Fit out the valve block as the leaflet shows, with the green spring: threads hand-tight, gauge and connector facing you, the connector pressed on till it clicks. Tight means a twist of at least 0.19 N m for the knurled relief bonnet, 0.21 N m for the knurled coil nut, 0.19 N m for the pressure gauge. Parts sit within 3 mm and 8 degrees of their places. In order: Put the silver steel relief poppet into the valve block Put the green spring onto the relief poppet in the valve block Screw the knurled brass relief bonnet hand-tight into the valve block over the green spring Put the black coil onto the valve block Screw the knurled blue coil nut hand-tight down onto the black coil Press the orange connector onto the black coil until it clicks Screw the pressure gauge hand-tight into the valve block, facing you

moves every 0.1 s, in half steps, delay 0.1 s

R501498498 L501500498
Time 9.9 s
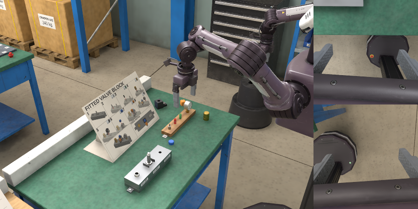C533 R644709668500600500563500578110e708617633 L524684536500600500563500578110e564607471

R501494498 L501494498
R501482498e495482502 L501482496e499482504
R501464496e497464503 L501466496e497466503
R503452497e496456500 L501454496e498456506
R503446497e494454498 L503446497e503454508
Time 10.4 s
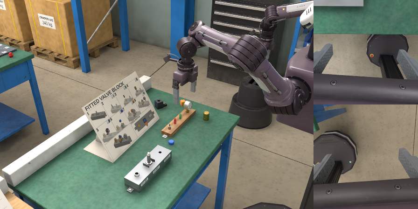C533 R644702668500600500563500578110e708610632 L524677535500600500563500578110e564601471

R501452498e494456500 L503452499e502456507
R501460498e495460502 L501460498e498460506
R501462498e495462502 L501462498e496462505
R501460498e495462502 L501462498e496462505
R503462497e495460502 L501462498e498462506
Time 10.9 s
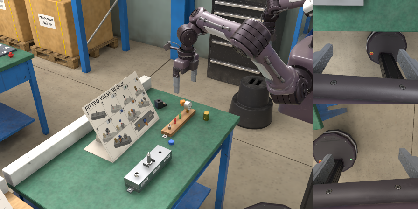C533 R644690668500600500563500578110e708599632 L524665536500600500563500578110e565589471

R503470497e496464505 L501470496e495464502
R501484496e495478507 L503484497e493478502
R501496498
hold
hold
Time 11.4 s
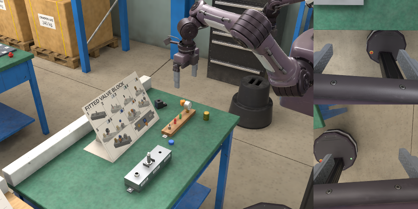C533 R644686668500600500563500578110e708594633 L524661535500600500563500578110e564584471

hold
hold
L501498496 B500503500
B501509501
B503517502
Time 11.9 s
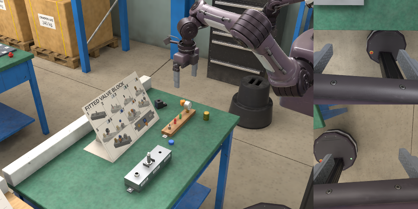C533 R644686668500600500563500578110e706594631 L523661535500600500563500578110e563584470

B504525502
B505533502
B506539503
B507545504
B507550504
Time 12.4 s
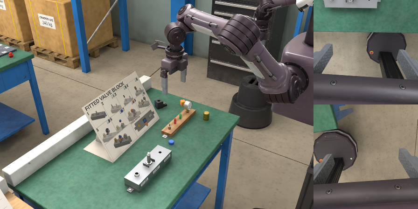C533 R627686654500600500562500579110e691594619 L508661520500600500562500578110e549585455

B508554504
B509557505
B509561505
B509564505
B509565506
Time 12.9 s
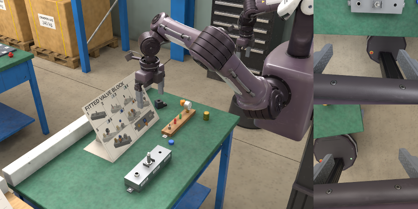C533 R603686634500600500561500579110e670594602 L487661498500600500561500579110e531584436

B510564506
B510563505
B509562505
B508559505
B508556504
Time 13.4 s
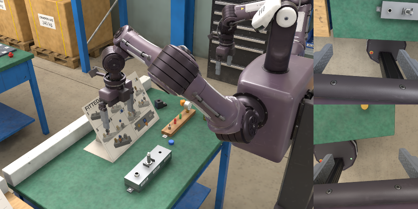C533 R572686605500600500559500581110e637594573 L458661466500600500559500581110e502584404

B508551504
B507546504
B506540504
B505534503
B504527502
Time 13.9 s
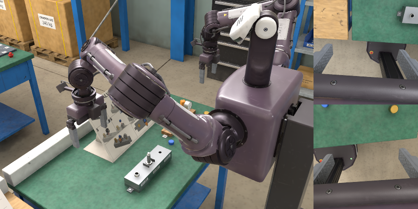C533 R552686587500600500558500582110e618594556 L440661446500600500558500582110e485584385

B503520501
B502512501
hold
hold
hold
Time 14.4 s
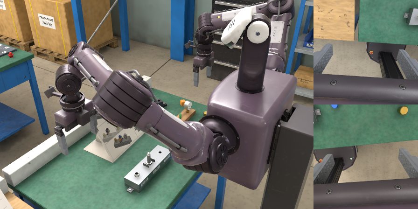C533 R548686583500600500557500582110e614594551 L437661442500600500558500582110e481584380

hold
hold
hold
hold
hold
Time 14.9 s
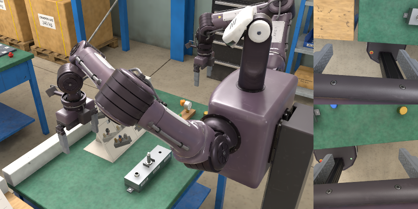C533 R548686583500600500557500582110e614594552 L437661442500600500558500582110e481584380

hold
hold
hold
R504498501
R509500506499502502500
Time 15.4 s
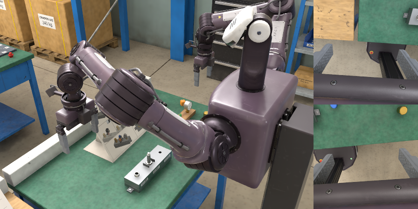C533 R548686583500600500557500582110e614594552 L437661442500600500558500582110e481584380

R515502510500504506500
R521502517500506506500
R526506521499506508500
R529510524498508510500
R531516525496508509500
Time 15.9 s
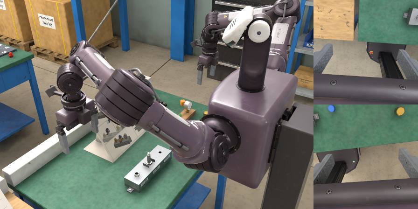C533 R554688589493600499562506578110e622599552 L437661442500600500558500582110e481584380

R533522524496506511500
R533530520495506513500
R531538514493506512500e536550508
R526546510493504512500e532560511
R517556505492502514500e525564512
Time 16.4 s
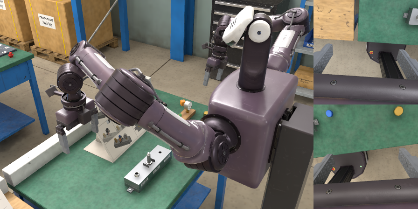C533 R561696594482598494565517575110e630608552 L437661442500600500558500582110e481584380

R508564497490498513500e520570514
R496570488491494512500e512576518
R484574481491490512500e503580520
R472574472489486511500e489578523
R460574465492482510500e479576526
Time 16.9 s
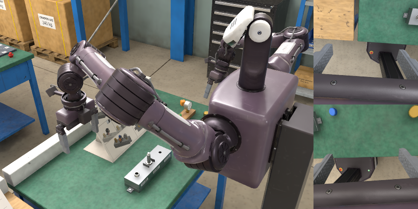C533 R559718591470594481556533576110e635631557 L437661442500600500558500582110e481584381

R449572460494478509500
R441564459497474507500
R439560454498470506500e448556529
R435550457500466504500e440544528
R435540463506464502500e434534525
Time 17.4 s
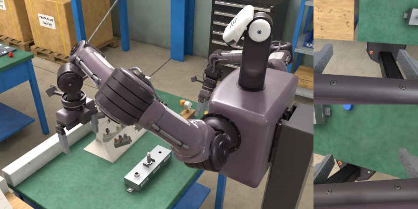C533 R543736581471591470531539587110e623647564 L437661442500600500558500582110e481584380

R440536467509464499500e430520524
R444528473512464498500e427508522
R448518484513464499500e428502519
R458514492517464496500e427494516
R462506502519466495500e428486514
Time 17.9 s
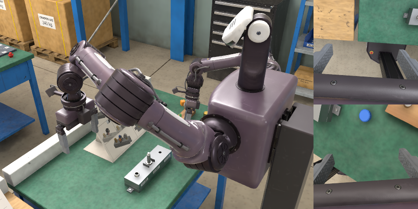C533 R527744575483595472499528596110e604649570 L437661442500600500558500582110e482584380

R468500511519468495500e431478511
R474494518519470495500e439474506
R478488523522474494500e445476504
R483486528520478493500e448472501
R486484529517480494500e455474499
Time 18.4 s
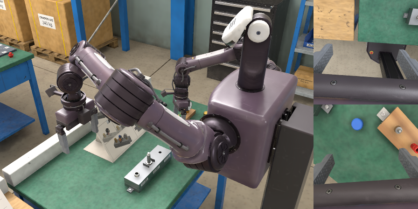C533 R520742581495599487473511596110e589642572 L437661442500600500558500582110e482584380

R489482528517482496500e464474499
R491484522515486495500e468478498
R494488519512490496500e475484499
R499490514508494497500
R497492507504496500500
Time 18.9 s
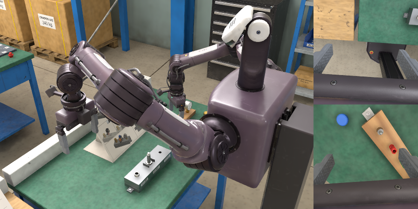C533 R517739587500600499462501593110e583637571 L437661442500600500558500582110e481584380

hold
R503498499
hold
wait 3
R501498496
R502496494
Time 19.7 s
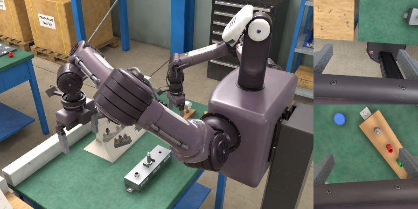C533 R517738588500600500461500592110e582636571 L437661442500600500558500582110e481584380

hold
hold
hold
R478528517501500498460
R458552531501500498460
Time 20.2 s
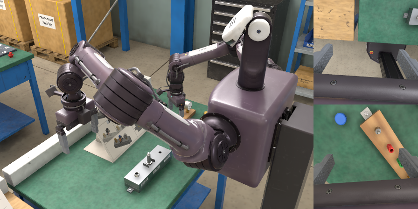C533 R515740590500600500461500592110e579638571 L437661442500600500558500582110e481584380

R468538520500500500460
hold
R503498499502500501460
R505496498502500501460
R503498497500500500460
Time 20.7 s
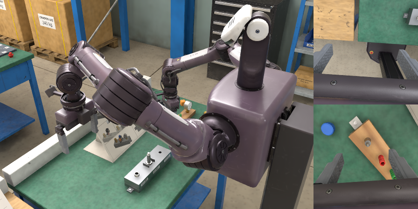C533 R511745592500600500461500592070e573641570 L437661442500600500558500582110e481584380

R501498498500500500460
R500500500500500500460
R500500500500500500470
hold
hold
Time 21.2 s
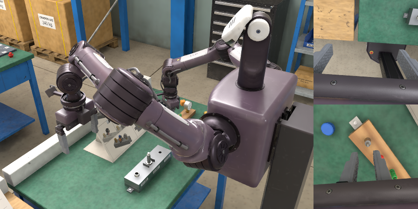C533 R511746592501600500461500592023e573641570 L437661442500600500558500582110e481584380

hold
hold
R499510502
R497526503
R497538501
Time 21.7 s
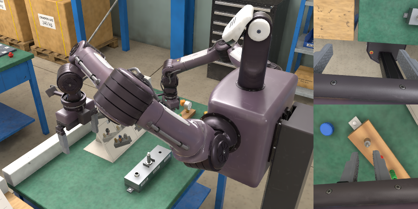C533 R511747593501600500461500592023e572641569 L437661442500600500558500582110e481584380

R497542501
R500536500
R501524496
R503512497
R503502499
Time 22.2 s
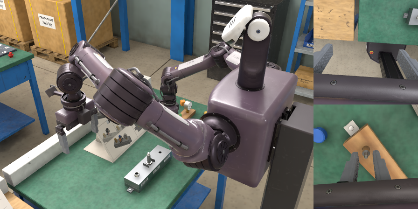C533 R510757593501600500461500592023e568648568 L437661442500600500558500582110e481584380

hold
R501498498500500500477
hold
hold
hold
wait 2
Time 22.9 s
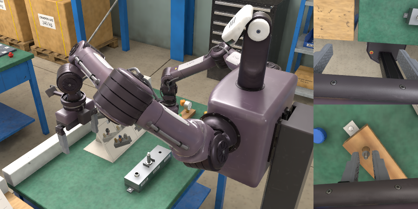C533 R510757593501600500461500592007e568648568 L437661442500600500558500582110e481584380

hold
hold
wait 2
R503468499
R501438496501500503500e513460510
R498414488e518450509
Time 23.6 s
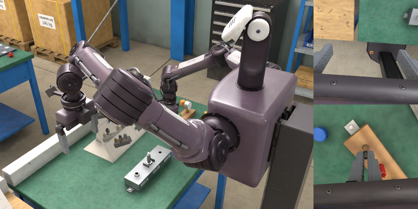C533 R510751593500600500461499592006e571643569 L437661442500600500558500582110e481584380

R494404476
R479418449
R469446421
R462466407
R458478399
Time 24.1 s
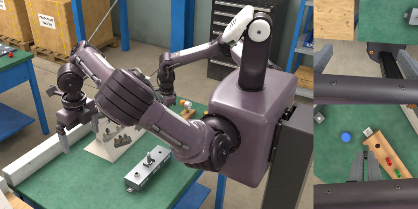C533 R504733580499600501461499592006e573635570 L437661442500600500558500582110e481584380

R459484398e454494486
R461486398e447492481 Le497502507
R460486400
R460484400e438492471
R460482400e434480465
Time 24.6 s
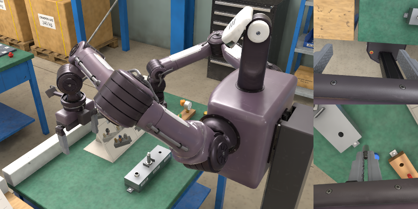C533 R491728549500600500461499592006e559633564 L437661442500600500558500582110e482585380

R462486401e434486461
R461484398e435488457
R461484398e431484447
R462484401e434488444
R461488403e439500443
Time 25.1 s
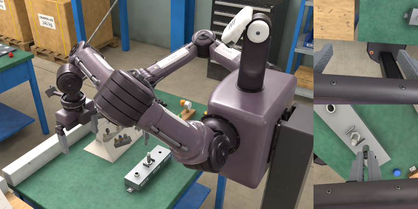C533 R479725521500600501461499592006e541628552 L437661442500600500558500582110e482585380

R462506405e441516442
R467530414e442528436
R478554442
R490568470
R499558491
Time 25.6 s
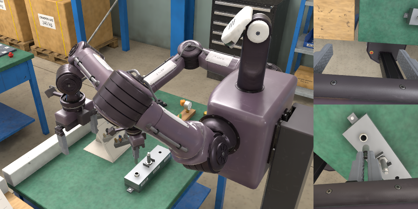C533 R471735502500600500461500592006e528636538 L436661441500600500558500582110e481584380

R504538501
R504518501
hold
hold
hold
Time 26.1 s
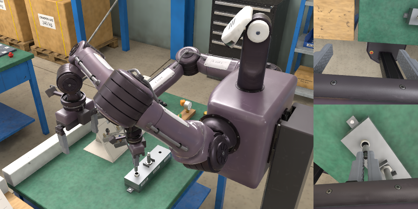C533 R471741501500600500461500592006e528639537 L437661442500600500558500582110e482584380

R504498501
hold
R505498504
R505498504
hold
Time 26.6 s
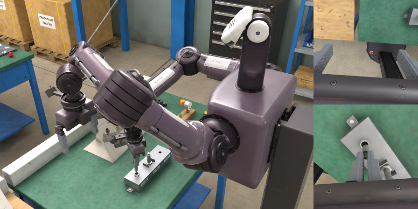C533 R471741502500600500461500592006e528639538 L437661442500600500558500582110e481584380

R504498501
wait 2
R504502500
R505502498
R503502497
R503502497
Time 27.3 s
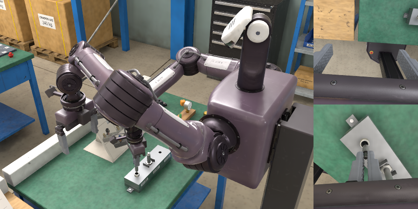C533 R472741502500600500461500592006e528640538 L437661442500600500558500582110e481584380

hold
hold
hold
R502506501
R500514500
R501516498
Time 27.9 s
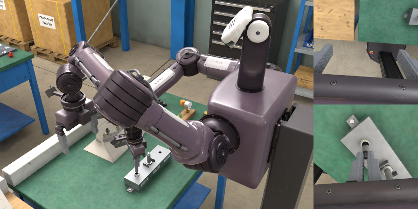C533 R471743502500600500461500592006e528641537 L437661442500600500558500582110e481584380

R502514501
R504520501
R504526501
R504528501
R502526501
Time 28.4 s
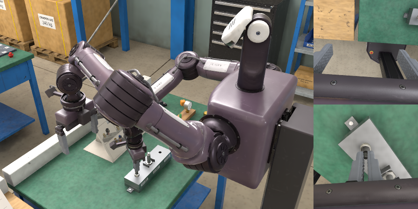C533 R471749501500600500461500592006e527645536 L437661442500600500558500582110e481584380

R502518501e494508489
R502512501
hold
R504500501
hold
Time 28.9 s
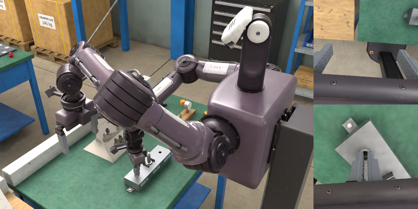C533 R471753501500600500461500592006e527646535 L437661442500600500558500582110e482585380

hold
R502498501500500500515
hold
hold
hold
hold
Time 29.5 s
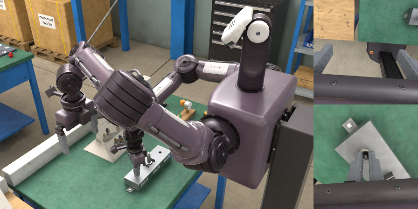C533 R471753502500600500461500592021e527646535 L437661442500600500558500582110e482585380

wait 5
R503500499
hold
hold
hold
R504472500500500500509
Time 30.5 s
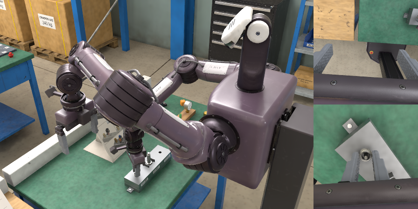C533 R471753501500600500461500592021e526647535 L437661442500600500558500582110e482585380

R504442501
R505420509
R512412518e516444526
R526434547
R539464576
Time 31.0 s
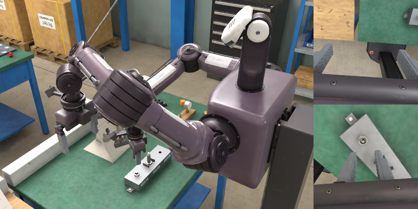C533 R474734506499600500461499592030e531634542 L437661442500600500558500582110e481584380

R544492589
R546508591
R547514592
R546514591e549498539
R544514591e549494534
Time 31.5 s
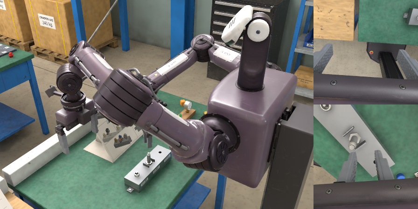C533 R486736532500600500461500592030e547633557 L437661442500600500558500582110e481584380

R546512589e551500533
R546512589e547500527
R546514591
R546514591
R547514592
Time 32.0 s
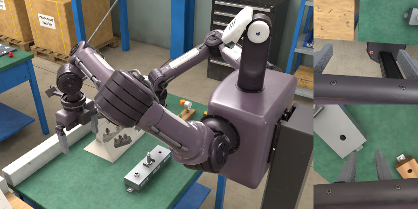C533 R498740557500600500461500592030e562633566 L437661442500600500558500582110e482585380

R546514589
R544514589
R544514589
R544512591
R544512591e523526507
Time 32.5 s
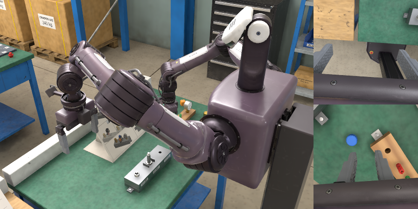C533 R510744583500600500461500592030e573635569 L437661442500600500558500582110e482585380

R544512589e519528506
R546514589e507522505
R543512588e499530502
R540512578
R538512567
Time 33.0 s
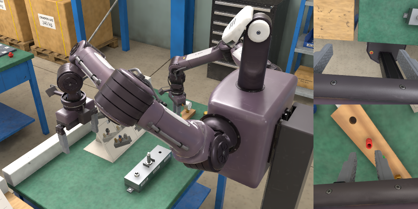C533 R521748606500600500461500592030e577641570 L437661442500600500558500582110e482584380

R525506551
R517502533
R509500514
hold
hold
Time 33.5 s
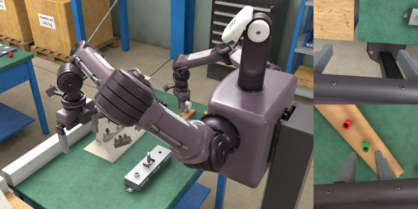C533 R526750616500600500461500592030e575645570 L437661442500600500558500582110e482585380

hold
hold
R500496496
hold
hold
R501498496
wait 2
R500510496
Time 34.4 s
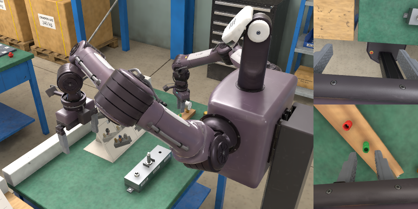C533 R526749616500600500461500592030e575644570 L437661442500600500558500582110e481585380

R499522497
R499532497
R499536497
R501530498
R501520498
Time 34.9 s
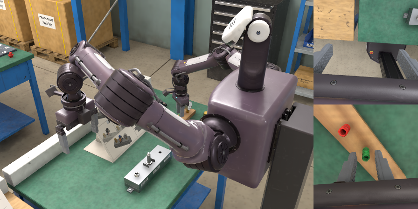C533 R525757616500600500461500592030e571649569 L437661442500600500558500582110e481585380

R503508497
R501500496
hold
R501498496500500500479
hold
hold
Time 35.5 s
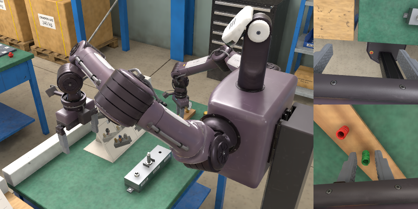C533 R525759616500600500461500592030e570651568 L437661442500600500558500582110e482585380

hold
hold
hold
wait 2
R501470496
R501438496
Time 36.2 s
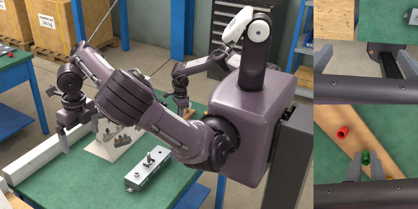C533 R525757616500600500461500592013e571650569 L437661442500600500558500582110e482585380

R498414488
R493406474e520442508
R478422446e516452502
R465450420
R458476406
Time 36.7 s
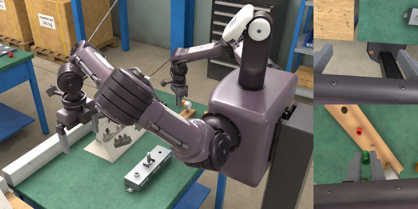C533 R520737605500600500461499592013e580637571 L437661442500600500558500582110e481584380

R455486402
R456494399
R456494399e470494495
R456494401
R456492401
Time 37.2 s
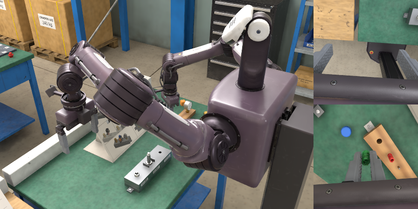C533 R508735580500600500461499592013e577636570 L437661442500600500558500582110e481584380

R456494399
R456494401
R455494402e440502478
R457492401e434500472
R457492401e435502470
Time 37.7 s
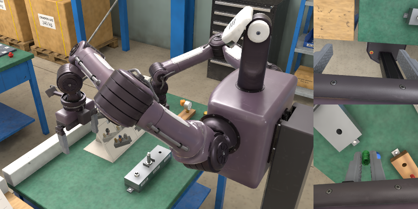C533 R494733550500600500461500592013e561636565 L437661442500600500558500582110e482585380

R456492401e430492464
R457494401e429490457
R457492403e429494450
R457494403
R457494403e433498441
